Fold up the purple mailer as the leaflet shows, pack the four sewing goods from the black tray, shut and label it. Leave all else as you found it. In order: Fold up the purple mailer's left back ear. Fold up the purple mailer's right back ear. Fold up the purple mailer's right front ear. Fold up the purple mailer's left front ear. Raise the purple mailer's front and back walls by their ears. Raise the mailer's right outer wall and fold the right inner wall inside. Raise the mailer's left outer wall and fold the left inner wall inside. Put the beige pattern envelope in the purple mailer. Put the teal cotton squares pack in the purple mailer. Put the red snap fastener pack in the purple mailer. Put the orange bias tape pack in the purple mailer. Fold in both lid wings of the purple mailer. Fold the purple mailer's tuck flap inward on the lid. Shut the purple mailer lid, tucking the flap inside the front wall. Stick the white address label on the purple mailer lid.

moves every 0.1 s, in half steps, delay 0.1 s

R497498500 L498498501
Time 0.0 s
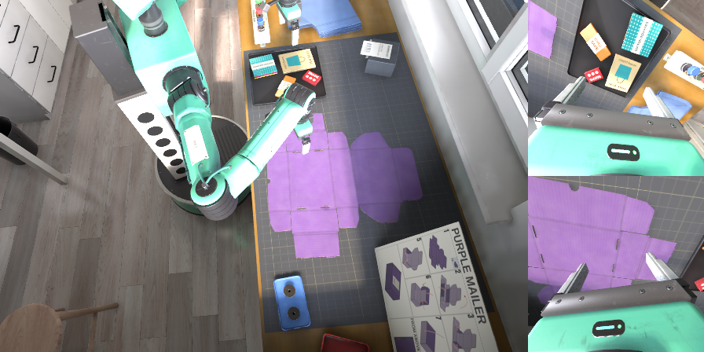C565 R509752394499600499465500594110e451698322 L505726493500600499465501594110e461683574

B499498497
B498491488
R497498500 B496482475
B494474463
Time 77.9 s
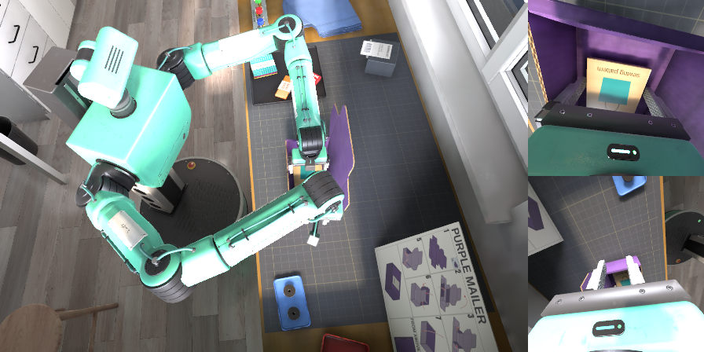C565 R517727313499600501400499507038e433681273 L518775376500600500600500503109e503703466

L498480500
L498458500
L496426502
L497402506
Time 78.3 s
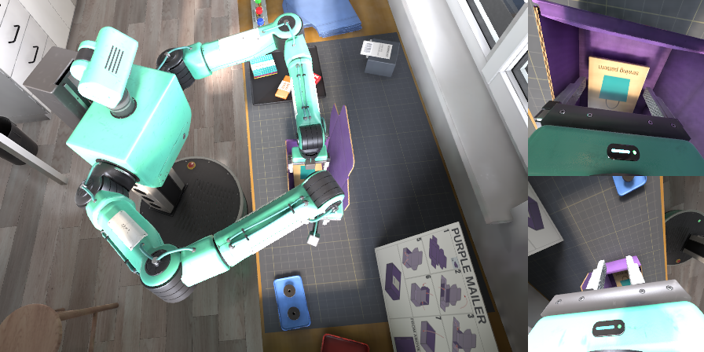C565 R517727313499600501400499507038e433681273 L517772376500600500600500503109e503702466

L496406524e486456523
L494422549
L493450581
L493472605
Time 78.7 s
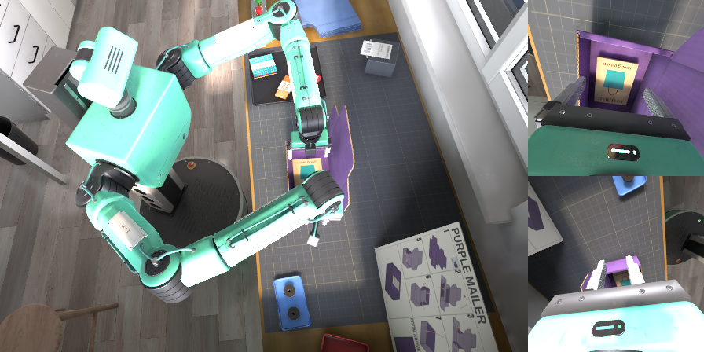C565 R517727313499600501400499507038e433681273 L517753381500600500600500503109e500693472

L492484617e465508605
L488488619500496500500e456508604
L482494616500484500500e452516600
L473496611502472502500e448516595
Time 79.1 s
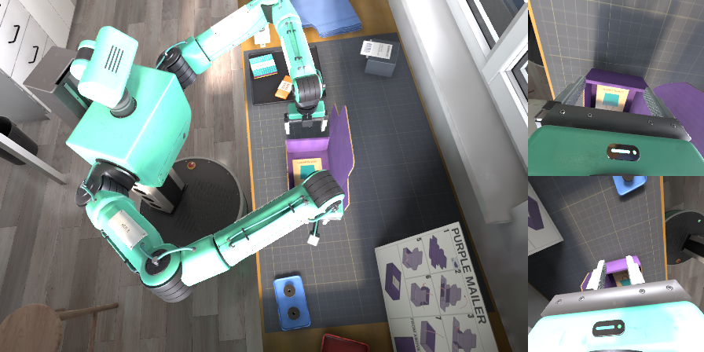C565 R517727313499600501400499507038e433681273 L515749405500600500600500504109e492694495

L464500603502458502500
L460502598502448500500
L458504598500444500500
L456504596500442500500
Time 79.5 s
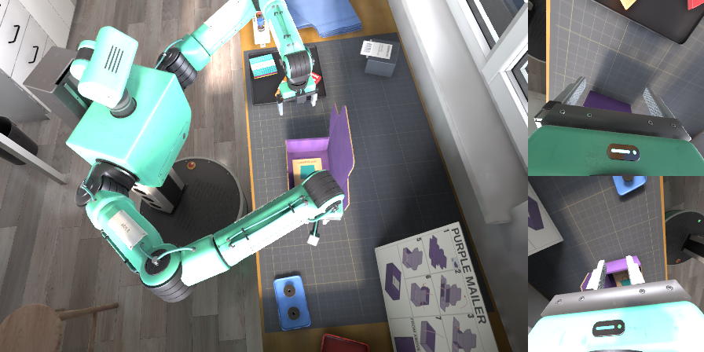C565 R517727313499600501400499507038e433681273 L508749428500600500595500532109e479698515

L456504596502442500500
L456504596502444502500
L456502596500444502500
L456502596500442500500
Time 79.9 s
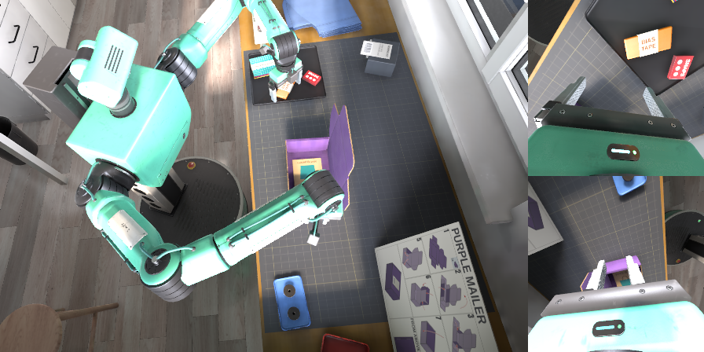C565 R517727313499600501400499507038e433681273 L499750449500600500573500568109e462707533

L456504596502442500500
L456504596502444500500
L456504596502444500500
L458502596502442500500e402564528
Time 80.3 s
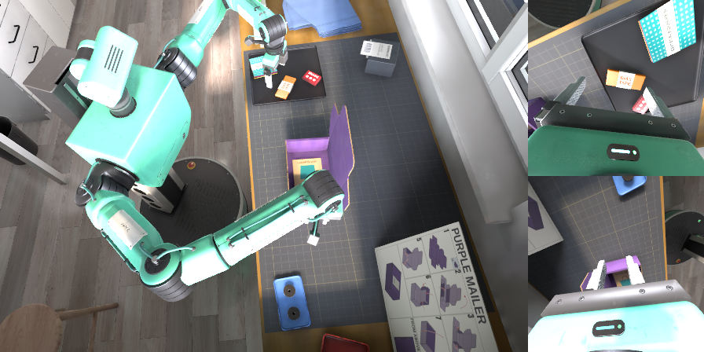C565 R517727313499600501400499507038e433681273 L491752467500600500543500590109e441719545

L458504596500442502500e401558520
L457506592500446502500e401538514
L463518581502452502500e403510512
L469528565502462500500e412490507
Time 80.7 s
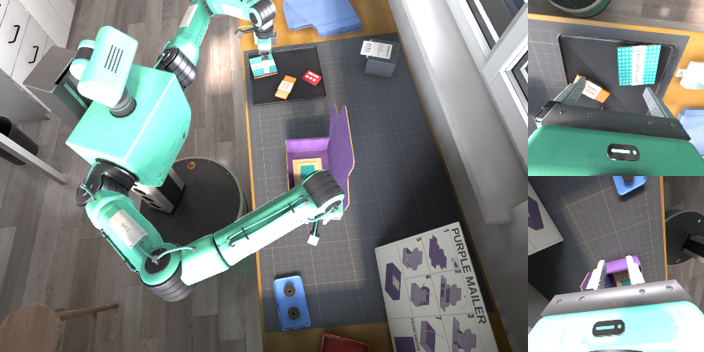C565 R517727313499600501400499507038e433681273 L482753487500600499501501600109e418731549

L481534540502476500500e436480505
L491530517e468476503
L496518504500498500500e488486501
Le496494500
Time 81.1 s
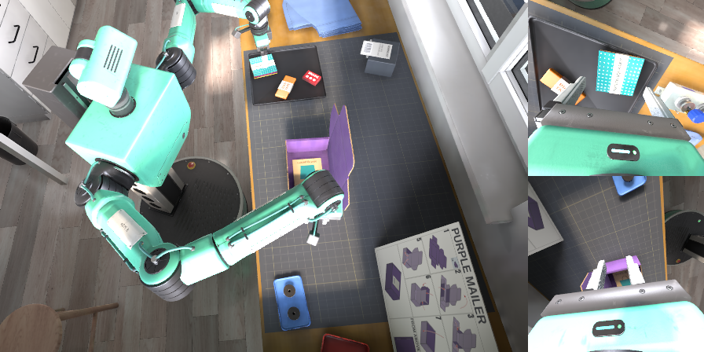C565 R517727313499600501400499507038e433681273 L477760499500600500477500597109e404728550

hold
L498498498
L498504498
L494528502e486482501
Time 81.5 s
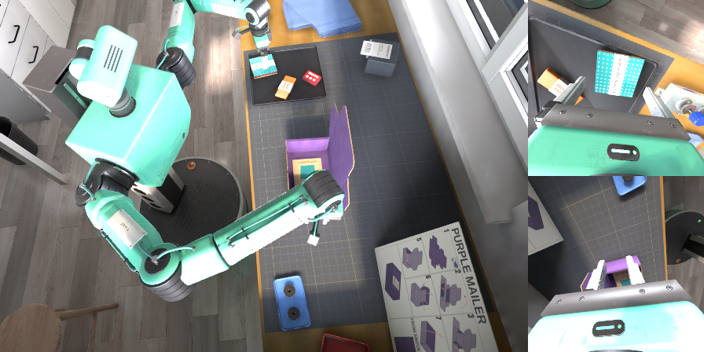C565 R517727313499600501400499507038e433681273 L477761500500600500477500597109e403728551

L490550505e474476502
L492552505
L496544502
L498538500
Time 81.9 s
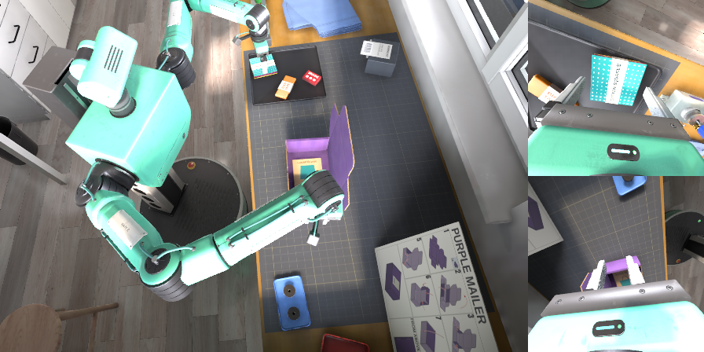C565 R517727313499600501400499507038e433681273 L476769500499600500477500597109e399724551

L498534498
L498520498
hold
hold
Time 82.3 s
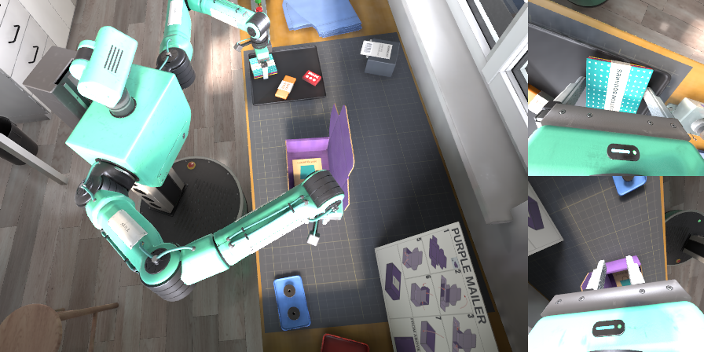C565 R517727313499600501400499507038e433681273 L476777501500600500477500597109e398723551

hold
L498498500500500500497
hold
hold
L498498498500500500497
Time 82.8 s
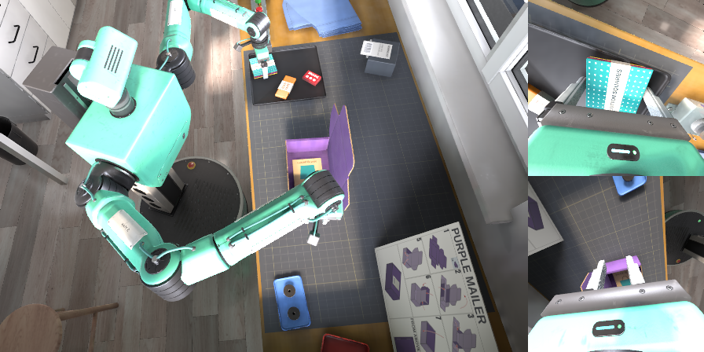C565 R517727313499600501400499507038e433681273 L476777501500600500477500597106e398723551

hold
L498498498500500500497
hold
L498498500500500500497
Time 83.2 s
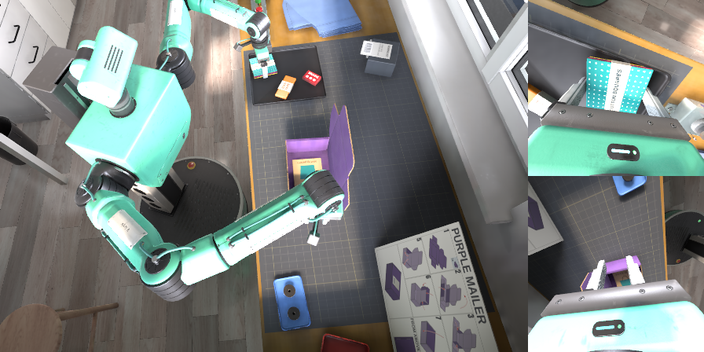C565 R517727313499600501400499507038e433681273 L476777501500600500477500597100e398723551

hold
L498498500502500500497
hold
L498498498500500500497
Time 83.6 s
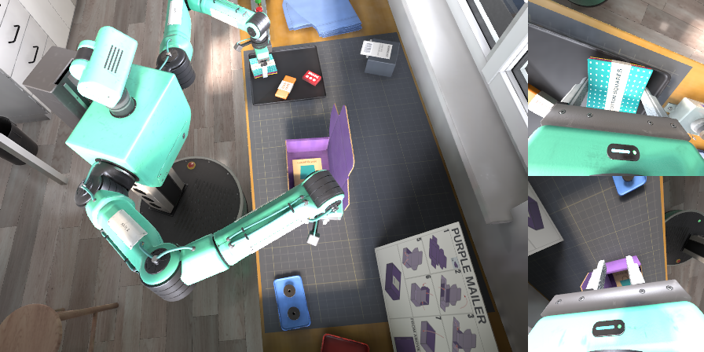C565 R517727313499600501400499507038e433681273 L476777501500600500477500597094e398723551

hold
L498498500500500500497
hold
L498498498500500500497
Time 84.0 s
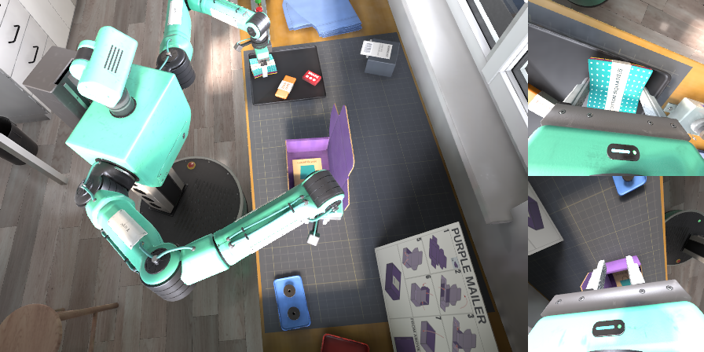C565 R517727313499600501400499507038e433681273 L476777501499600500477500597090e398723551

L498498498
L498496498500500500497
L498484496e502508502
L500468494
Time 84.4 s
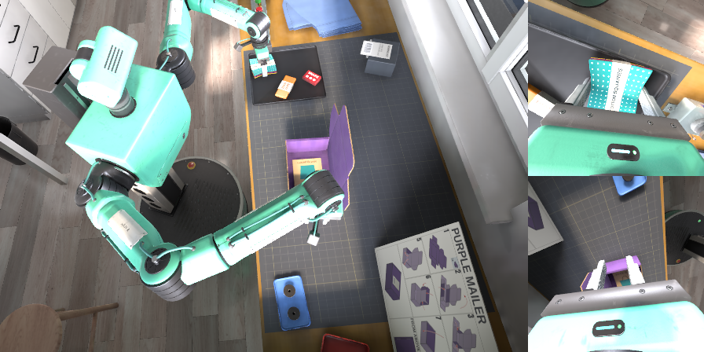C565 R517727313499600501400499507038e433681273 L476776501499600500477500597086e398723551

L501446486
L506432471500502498500
L515438445500504500500
L525452420500506500500
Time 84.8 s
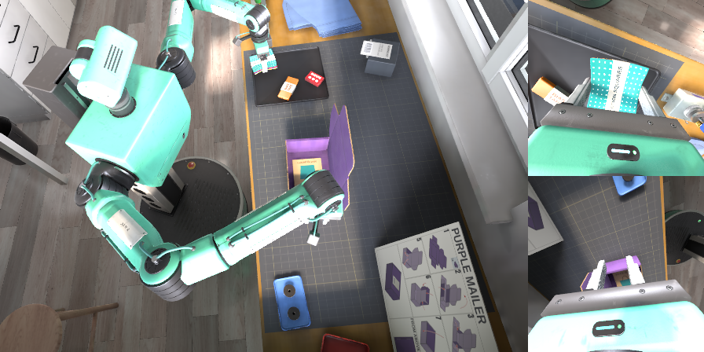C565 R517727313499600501400499507038e433681273 L477765496500600499478501598086e402724551

L536466399500506500500
L539472388500508500500
L541476384500508500500
L540476382500508500500
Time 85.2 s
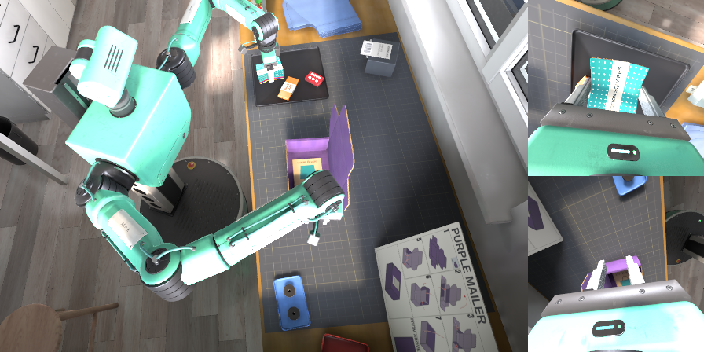C565 R517727313499600500400499507038e433681273 L485758475500600500483500599086e427720549

L540474382500508500500
L538474382500508500500e633472431
L539476384498508498500
L541474384498508498500
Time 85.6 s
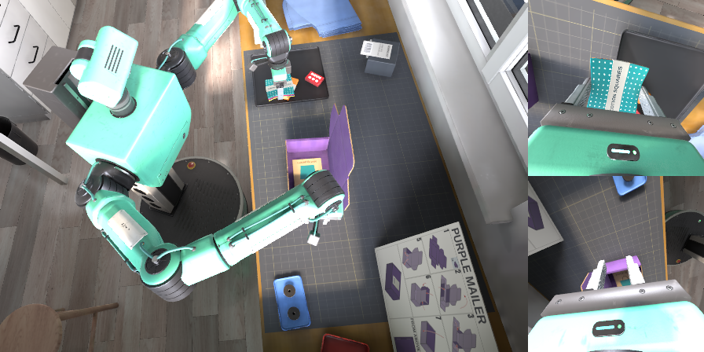C565 R517727313499600500400499507038e433681273 L495753450499600501489499599086e458715536

L541476384500508500500
L540478382500508500500
L536480383498508498500
L534484383498506498500
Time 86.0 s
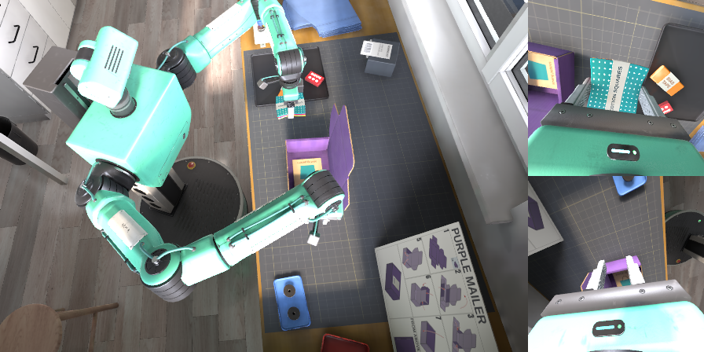C565 R517727313499600501400499507038e433681273 L503749428499600501494499600086e481709516

L530490381e567478388
L526496377
L522498378
L522502378
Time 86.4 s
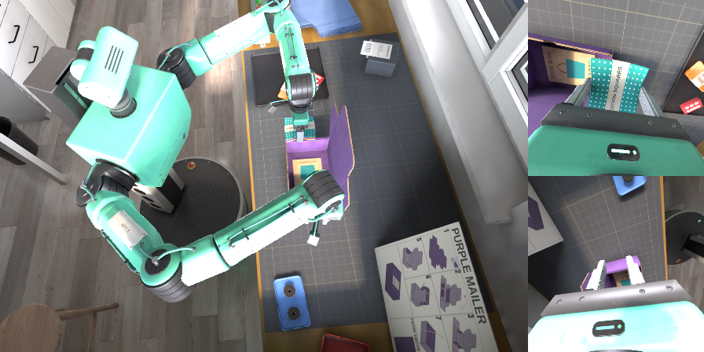C565 R517727313499600501400499507038e433681273 L511747399499600500497500600086e495705493

L522502378
L522504380e526494379
L521512388
L518520402
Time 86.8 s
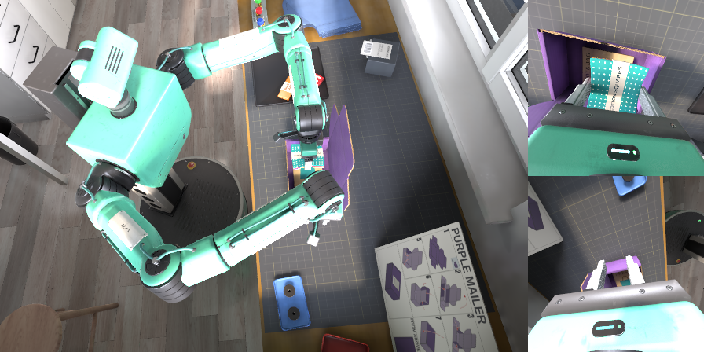C565 R517727313499600501400499507038e433681273 L516748373499600500497500600086e503704467

L512526433
L509524461
L505514486
hold
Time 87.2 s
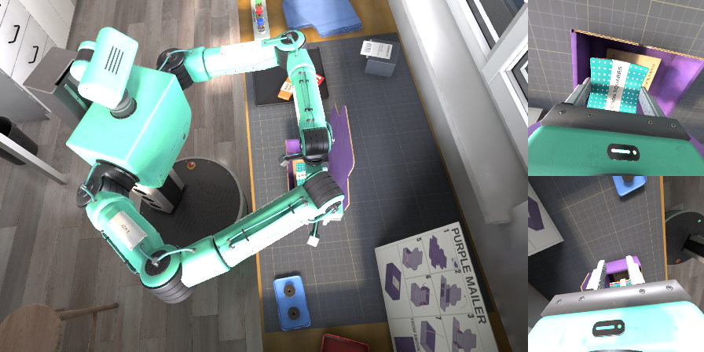C565 R517727313499600501400499507038e433681273 L518753360499600500497500600086e505706452

hold
hold
L500530502
L500562502
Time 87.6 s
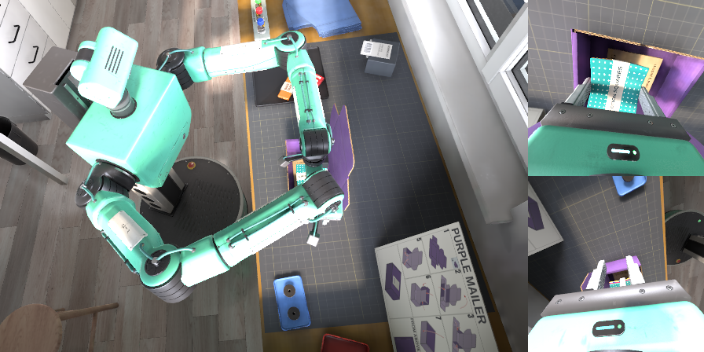C565 R517727313499600501400499507038e433681273 L518754360500600500497500600086e505707451

L500576502e504534496
L498570500
L496554500
L496538502500502500524
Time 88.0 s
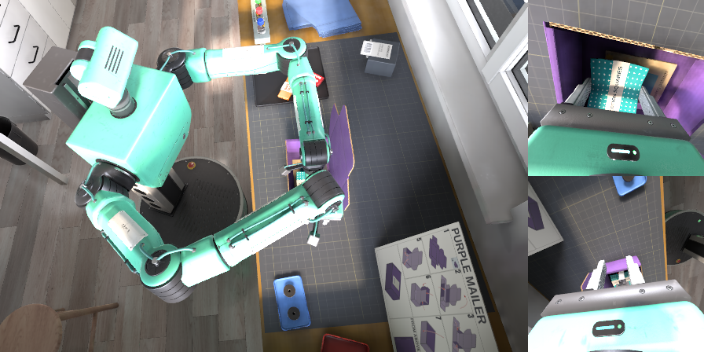C565 R517727313499600501400499507038e433680273 L519770360499600500497500600086e505713452

L498516502
L498504500
hold
L498494500
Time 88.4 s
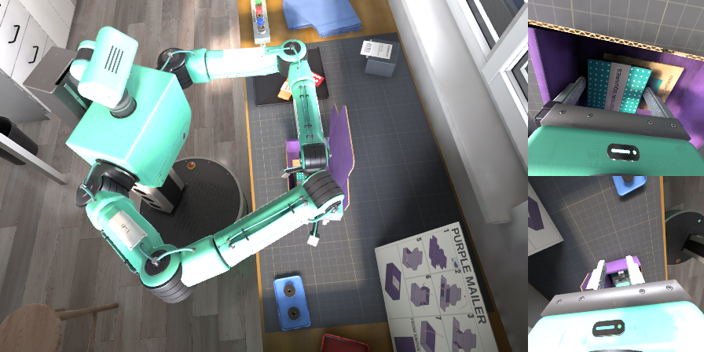C565 R517727313499600501400499507038e433681273 L519773360499600500497500600110e506716452

L498480500
L498458502
L496428504
L497406510500500500497e496454504
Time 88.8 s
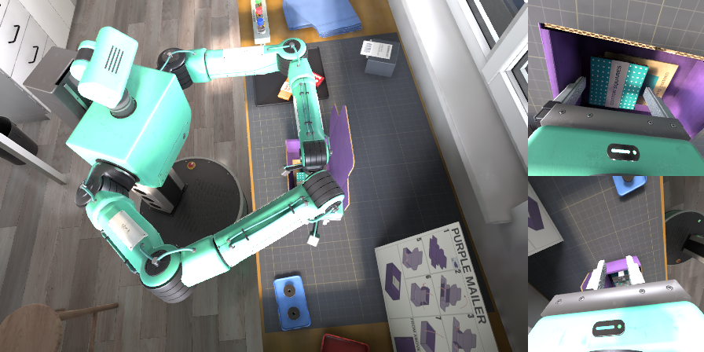C565 R517727313499600501400499507038e433681273 L518768360499600500497500600110e505714452

L495412531e496456522
L493432559e494470551
L493460591500498500497e491486583
L493480613
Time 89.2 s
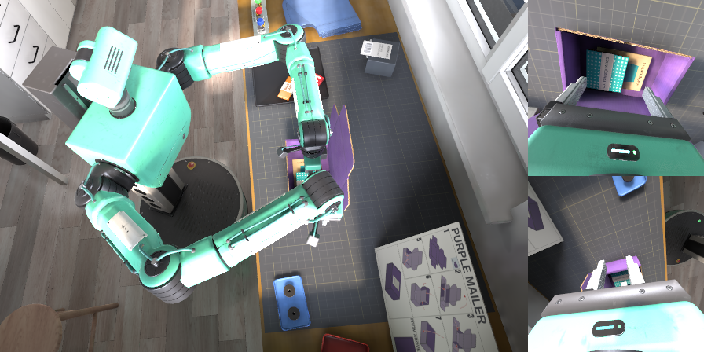C565 R517727313499600501400499507038e433680273 L518752366500600500498500600107e504706458

L492490623500500500497
L490492625
L490492623502500500497
L492492623502502500500e457506606
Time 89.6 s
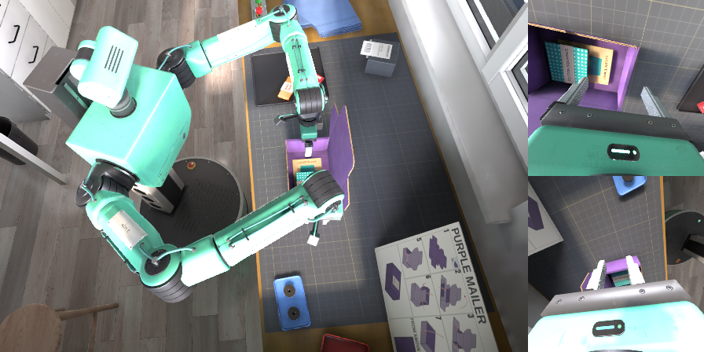C565 R517727313499600501400499507038e433680273 L516749391500600499497501600101e500706482

L498496623502508502497e450504602
L504500622500516502500
L512504621500524500497
L518506621502530500500
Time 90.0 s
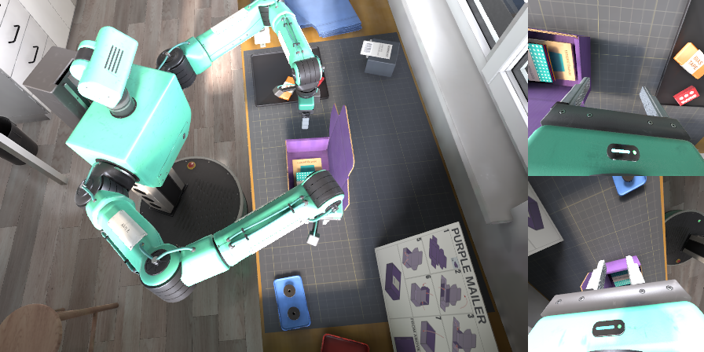C565 R517727313499600501400499507038e433681273 L516749421500600499506501600092e489708505

L520508621502534500497
L522508619502534500500
L520508621502534500497
L520508621502534500500
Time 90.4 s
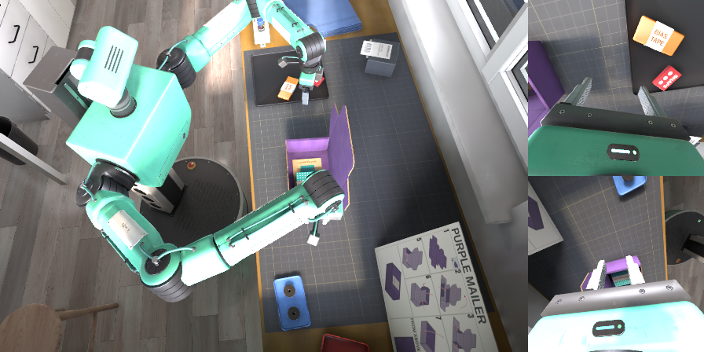C565 R517727313499600501400499507038e433681273 L520751444500600500527500596089e475713523

L520508619500534500497e440508547
L520508615500534500500e443504541
L516520599502530500497
L512534577502524500500
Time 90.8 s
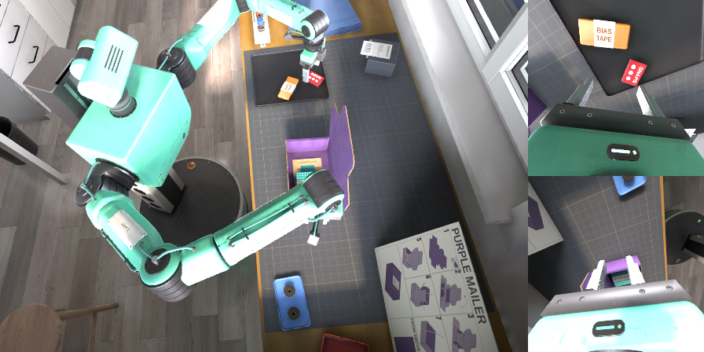C565 R517727313499600501400499507038e433681273 L525754472500600499552501585080e461715534

L508538546502514500497
L502534520
L498520504502502498497
hold
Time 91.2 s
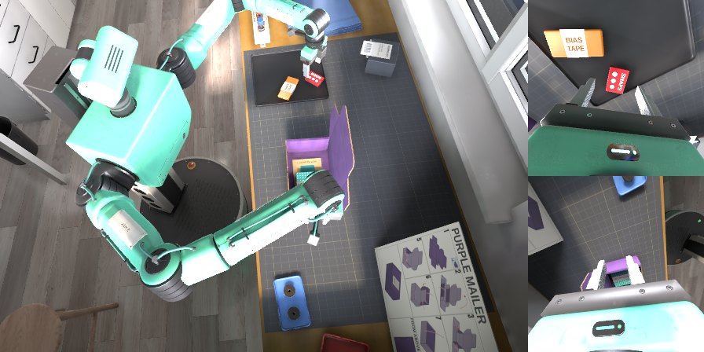C565 R517727313499600501400499507038e433681273 L527762481499600500559500580074e455717538

L498496498500500500497
hold
L498498498500500500497
hold
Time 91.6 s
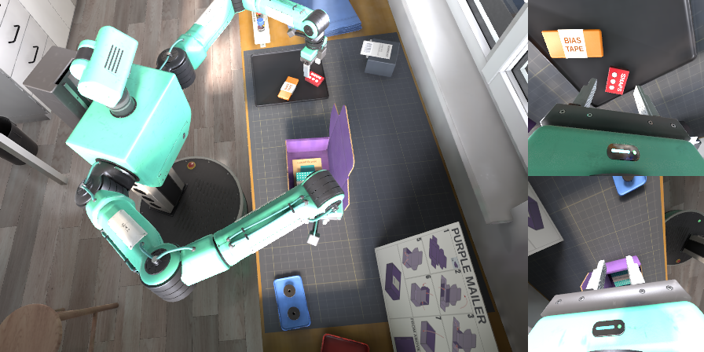C565 R517727313499600501400499507038e433681273 L527762481500600500560500580068e455717538

L498500498500500500497
L502522500500502500500
L506548501500506500500
L506552501
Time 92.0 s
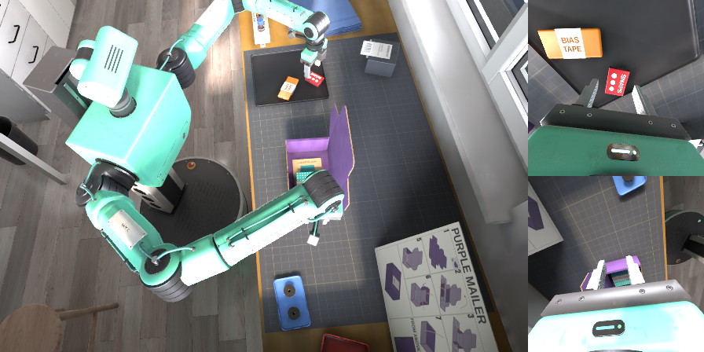C565 R517727313499600501400499507038e433681273 L528765481500600500561500579065e455717538

L502538500
L498528498
L496524498
L496516500
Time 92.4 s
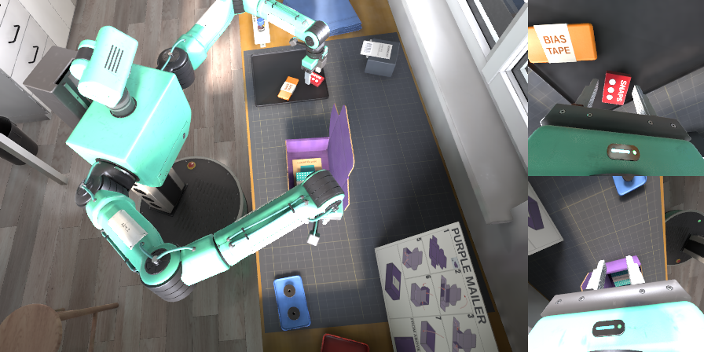C565 R517727313499600501400499507038e433681273 L529774481500600500562500579065e455719538

L498504500
hold
L498496498500500500497
hold
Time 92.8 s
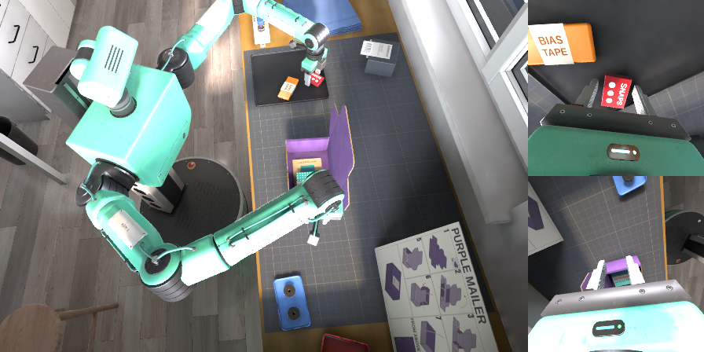C565 R517727313499600501400499507038e433681273 L529776481500600500562500579065e455719538

L498496498500500500497
hold
L498496500500500498497
L498498500
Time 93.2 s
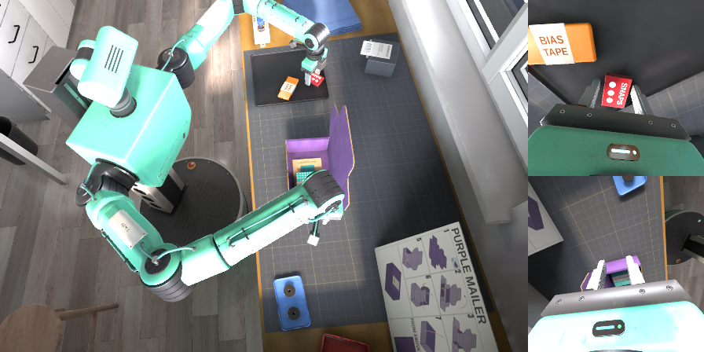C565 R517727313499600501400499507038e433681273 L529776481499600500562500579056e455719538

L498498500500500500497
hold
L498498498500500500497
hold
